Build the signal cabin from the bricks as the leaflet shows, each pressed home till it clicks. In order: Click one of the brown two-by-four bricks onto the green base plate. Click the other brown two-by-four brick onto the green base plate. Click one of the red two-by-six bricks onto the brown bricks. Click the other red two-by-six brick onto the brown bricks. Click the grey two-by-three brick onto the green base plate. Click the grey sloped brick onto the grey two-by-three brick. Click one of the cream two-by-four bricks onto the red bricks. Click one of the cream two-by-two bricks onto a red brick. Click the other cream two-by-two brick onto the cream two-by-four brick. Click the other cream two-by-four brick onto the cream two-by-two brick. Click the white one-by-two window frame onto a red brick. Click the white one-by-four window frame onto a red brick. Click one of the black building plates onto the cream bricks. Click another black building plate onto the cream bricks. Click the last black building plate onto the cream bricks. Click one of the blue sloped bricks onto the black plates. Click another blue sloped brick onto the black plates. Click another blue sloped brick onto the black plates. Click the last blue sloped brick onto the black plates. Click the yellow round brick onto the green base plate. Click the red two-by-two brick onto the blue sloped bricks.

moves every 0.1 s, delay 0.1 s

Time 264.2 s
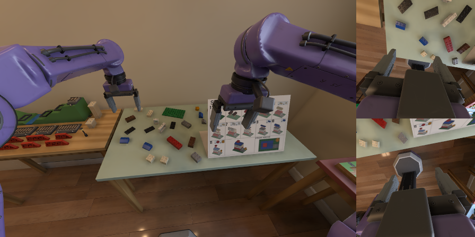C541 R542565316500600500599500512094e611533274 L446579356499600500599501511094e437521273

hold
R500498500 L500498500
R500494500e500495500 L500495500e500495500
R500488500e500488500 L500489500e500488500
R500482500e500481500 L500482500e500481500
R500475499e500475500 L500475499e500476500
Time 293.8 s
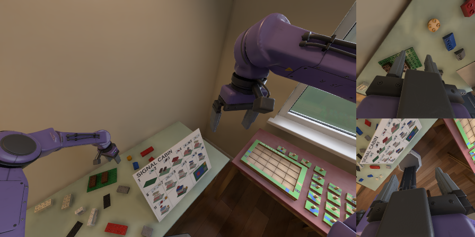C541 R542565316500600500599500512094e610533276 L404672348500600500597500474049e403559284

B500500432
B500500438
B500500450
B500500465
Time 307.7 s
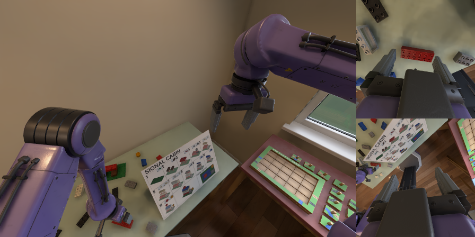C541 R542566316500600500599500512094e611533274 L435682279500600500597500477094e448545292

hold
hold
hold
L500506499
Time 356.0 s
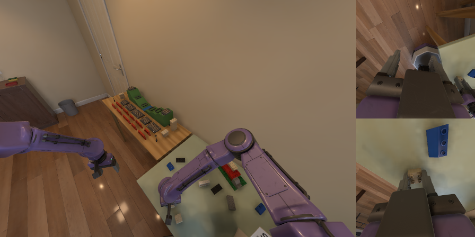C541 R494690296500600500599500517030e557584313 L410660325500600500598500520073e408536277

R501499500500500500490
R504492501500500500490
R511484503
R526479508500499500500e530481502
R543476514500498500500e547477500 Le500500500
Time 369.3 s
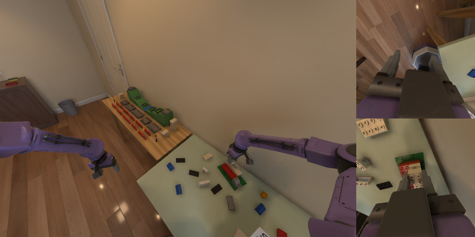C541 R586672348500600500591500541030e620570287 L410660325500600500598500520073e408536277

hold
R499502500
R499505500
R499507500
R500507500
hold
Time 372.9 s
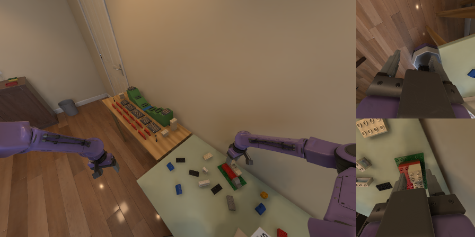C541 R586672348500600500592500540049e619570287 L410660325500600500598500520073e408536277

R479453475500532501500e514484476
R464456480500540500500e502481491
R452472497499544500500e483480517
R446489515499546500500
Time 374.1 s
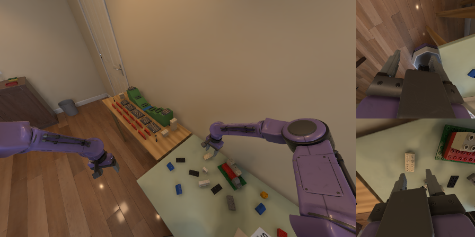C541 R556672363500600499563499422049e594566306 L410660325500600500598500520073e408536277

R499532509502517500500
hold
hold
hold
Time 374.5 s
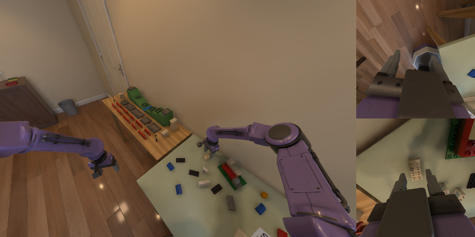C541 R555682366500600500547500412049e587574310 L410660325500600500598500520073e408536277

hold
R500510500
R499519500
R499524499500501501500
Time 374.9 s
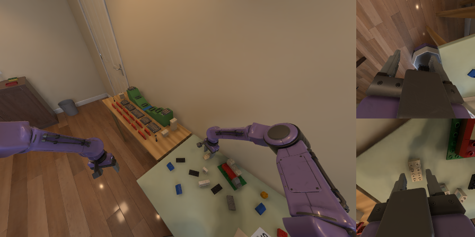C541 R555683367500600500547500412049e587574310 L410660325500600500598500520073e408536277

R499522500
R500515500
R500508500500500500500
hold
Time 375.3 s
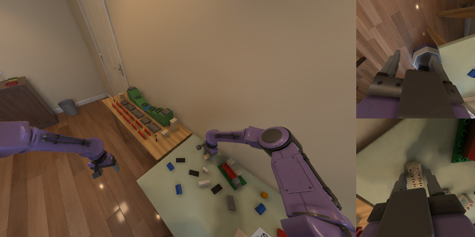C541 R555690366500600500546500411049e585579311 L410660325500600500598500520073e408536277

hold
hold
R500500500500500500460
R500500500500500500460
R500500500500500500460
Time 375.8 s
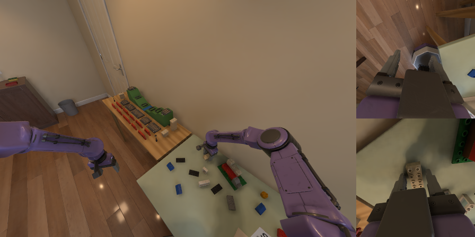C541 R555690366500600500546500411041e585580311 L410660325500600500598500520073e408536277

hold
R500498500
R500490499500497500500
R502478498500494500500
R507465493500484500500e521476493
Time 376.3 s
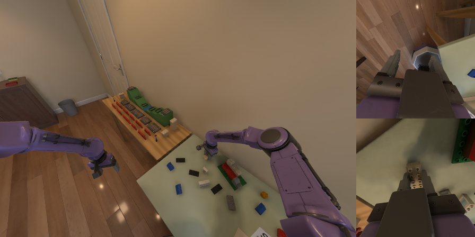C541 R555690366500600500546500411030e585579311 L410660325500600500598500520073e408536277

R512456487500474500500e532469486
R518452482499465500500e539470481
R524454478499460500500e542471476
R529459476499457500500e544477472
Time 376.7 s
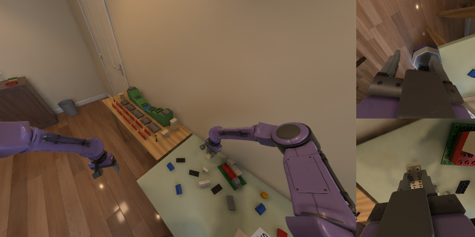C541 R558678364500600501565501424030e593571307 L410660325500600500598500520073e408536277

R533465475499456500500e546485468
R537472474499456500500e546492465
R540479473500456499500e545497462
R542487470500455499500e543502460
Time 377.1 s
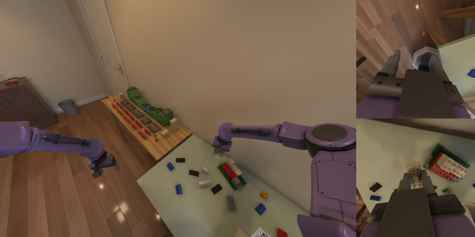C541 R567666356499600500592501461030e607564298 L410660325500600500598500520073e408536277

R543494468500456499500e542509457
R543502465499457500500
R541508464499459500500
R535512467499466500500
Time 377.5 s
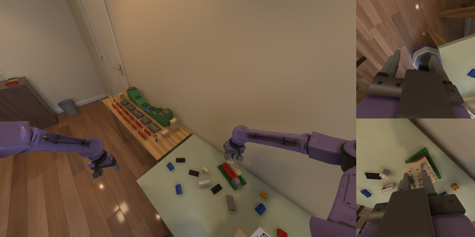C541 R581663347500600501600500508030e620566285 L410660325500600500598500520073e408536277

R527512473500474499500
R517509482500484499500
hold
hold
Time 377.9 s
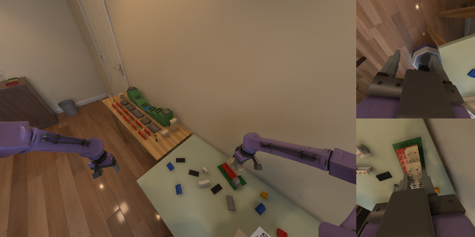C541 R590666338500600500592500539030e628571275 L410660325500600500598500520073e408536277

hold
hold
hold
R500507500
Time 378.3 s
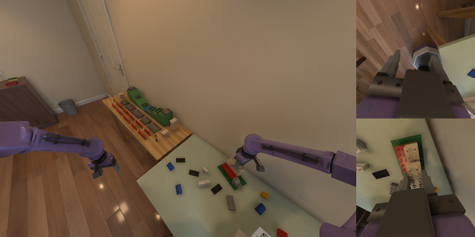C541 R591667337500600500591500541030e629571273 L410660325500600500598500520073e408536277

R500513500
R500518500
R500517501
R500512501
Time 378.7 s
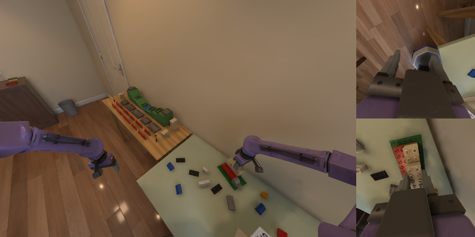C541 R591671337500600500591500541030e628571275 L410660325500600500598500520073e408536277

R500507501
R499505501
R500504500
hold
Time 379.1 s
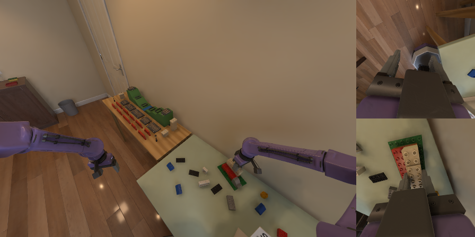C541 R591673337500600500591500541030e627572277 L410660325500600500598500520073e408536277

R500502500
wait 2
R500505500
R500509500
R500513500
R500516500
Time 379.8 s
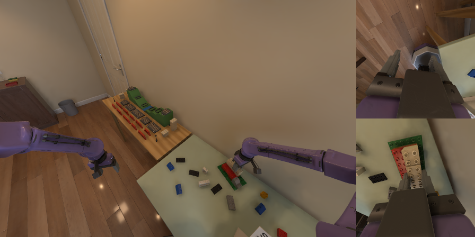C541 R591674338500600500591500541030e627572278 L410660325500600500598500520073e408536278

R500516500
hold
R500510500
R500506500
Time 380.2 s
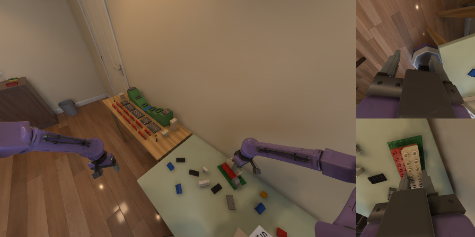C541 R591675339501600501591499541030e626572280 L411660326500600500598500520073e409536279

R500504500
R500502500
hold
hold
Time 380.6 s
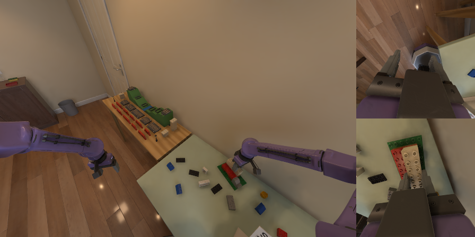C541 R591674338501600501591499541030e626572278 L410660325500600500598500520073e408536277

hold
R500500501500500500500
hold
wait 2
R500500500500500500511
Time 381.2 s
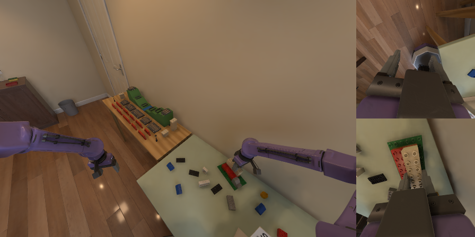C541 R591674338501600501591499541030e626572278 L410660325500600500598500520073e408536277

hold
hold
hold
hold
R500493499499500501500
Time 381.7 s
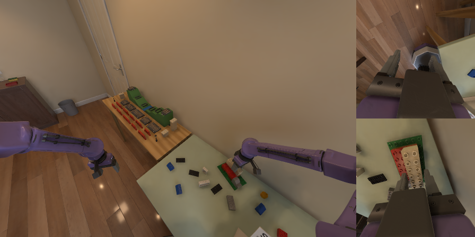C541 R591674338501600501591499541041e626572278 L410660325500600500598500520073e408536277

R499484499
R487475499499499500500
R471471498500496500500
R451480498500492500500
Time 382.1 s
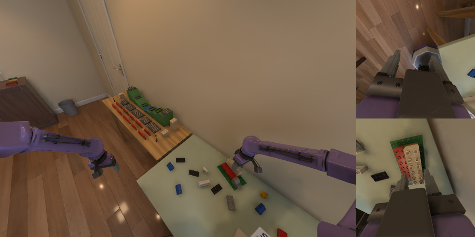C541 R589670337500600500591500542041e627571276 L410660325500600500598500520073e408536277

R436494499500487500500e476488534
R427511502500483500500e464494548
R424523505500480500500e454499554
R428528506500481500500e451506552
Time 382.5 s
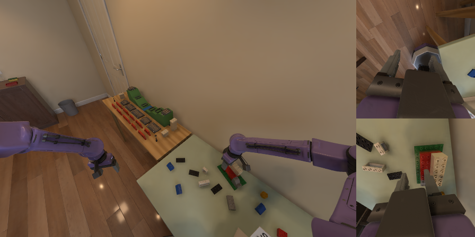C541 R571668338501600500584499553041e621567285 L410660325500600500598500520073e408536277

R434527507500483501500
R444522506500488501500
R456517505
R471511503
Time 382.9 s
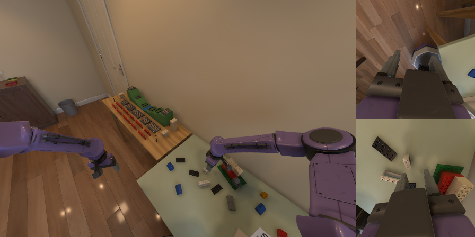C541 R551676339501600500574500567041e606569300 L410660325500600500598500520073e408536277

R485506502
hold
hold
hold
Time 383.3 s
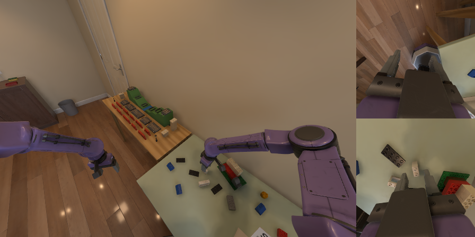C541 R546678340500600500573500568041e600570304 L410660325500600500598500520073e408536277

hold
R500509500500500500492
R501518500
R501523500e495514504
R501521500e496513503
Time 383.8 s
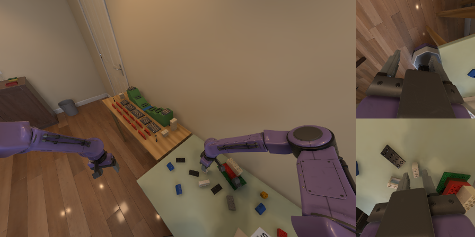C541 R545680340500600500573500568033e599571304 L410660325500600500598500520073e408536277

R500515500e499511501
Re499507501
hold
hold
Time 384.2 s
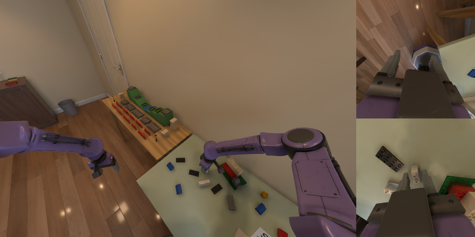C541 R545685340500600500573500568033e598574305 L410659325500600500598500520073e408536277

hold
hold
R500500500500500500467
hold
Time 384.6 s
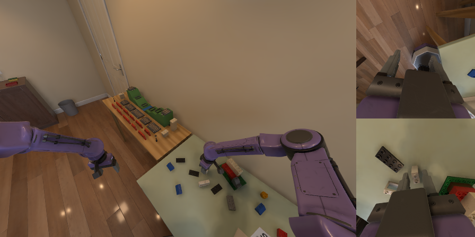C541 R545686340500600500573500568033e598575305 L410660325500600500598500520073e408536277

hold
hold
R501498500
R504490499
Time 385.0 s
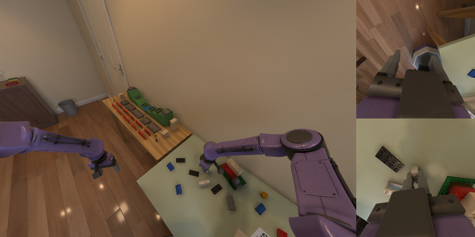C541 R545686340500600500573500568015e598575305 L410660325500600500598500520073e408536277

R510481497
R525471493500503500500
R540465488500508500500
R555462481500516500500e553480455
